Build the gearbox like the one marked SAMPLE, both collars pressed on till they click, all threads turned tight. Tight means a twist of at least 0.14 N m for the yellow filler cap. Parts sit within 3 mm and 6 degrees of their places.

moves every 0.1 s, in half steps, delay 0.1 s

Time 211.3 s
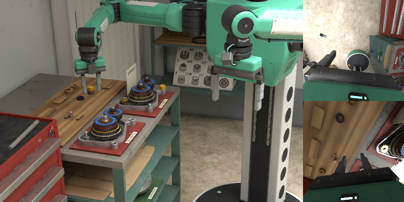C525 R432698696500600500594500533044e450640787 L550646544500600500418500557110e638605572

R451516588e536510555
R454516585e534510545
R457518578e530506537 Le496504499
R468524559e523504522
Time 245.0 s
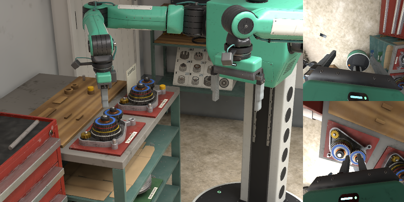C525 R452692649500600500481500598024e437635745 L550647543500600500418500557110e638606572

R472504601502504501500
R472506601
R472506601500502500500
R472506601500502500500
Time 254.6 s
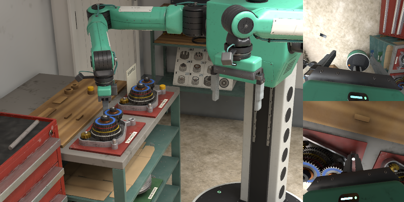C525 R450712667500600500492500600010e439641759 L550646544500600500418500557110e638606572

hold
hold
R502500501500498500510
R502500501500498500508
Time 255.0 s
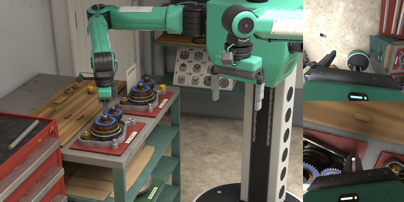C525 R450713667500600500492500600010e439641759 L550646544500600500418500557110e638606572

hold
hold
R502492501
R502476501
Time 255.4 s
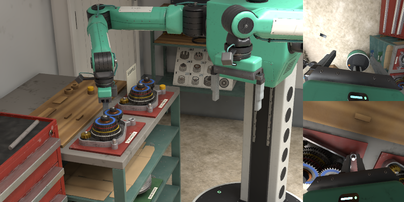C525 R450713667500600500491500600018e439641759 L550646543500600500418500557110e638606572

R502448501e502482501
R503418502e501476506
R496420525e507482528
R482452561500502500500e517494560
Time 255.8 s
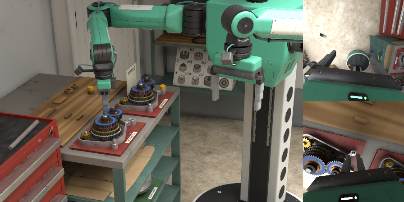C525 R450703667500600500491500600018e439638760 L550646543500600500418500557110e638605572

R470482590500502500519
R467498600
R468504603
R469504602
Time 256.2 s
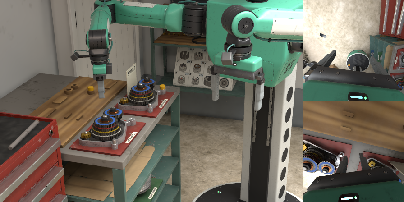C525 R444697684500600499491501600037e446639778 L550646544500600500418500557110e638606572

R467504600502500501500
R467504600
R467504600
R469502602e558516563
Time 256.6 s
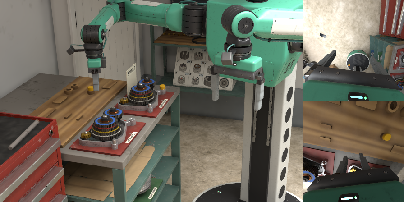C525 R436698706500600499491501600037e457642798 L550646544500600500418500557110e638606572

R470504600e557516560
R471506593e551510548
R476512579e542508537
R482518557
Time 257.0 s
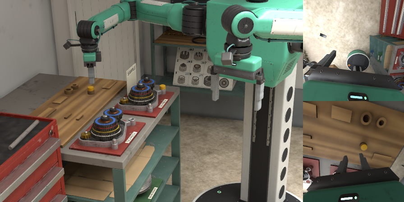C525 R429700728500600499491501600037e471644813 L550646544500600500418500557110e637606572

R490520533
R496518515
R502510504
R503502500
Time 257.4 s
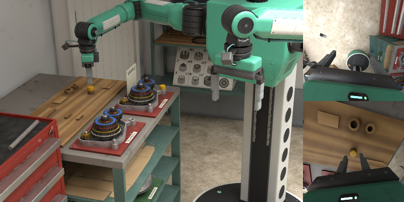C525 R426705736500600499491501600037e476645816 L550646544500600500418500557110e637606572

hold
hold
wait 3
R503508500
R503522500
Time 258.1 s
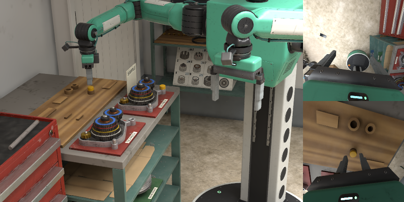C525 R426705736500600500491500600037e476645816 L550646544500600500418500557110e637606572

R502528501
R502528501
R504520501
R504510501
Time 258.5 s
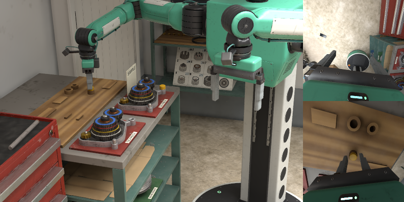C525 R426710736500600500491500600037e475644816 L550646544500600500418500557110e637606572

R503502500
hold
hold
hold
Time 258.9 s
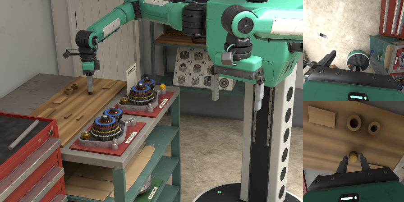C525 R426713736500600500491500600037e475644816 L550646544500600500418500557110e637606572

R502496501500500500463
hold
R503498500
hold
R504492501
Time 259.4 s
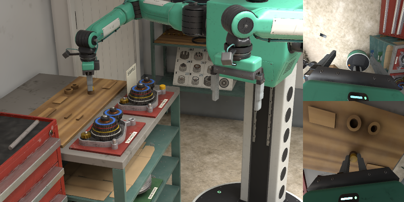C525 R426713736500600500491500600024e475644816 L550646544500600500418500557110e637606572

R503480502e498508496
R508466493500494500500
R516454479500486500500
R527456460502476501500
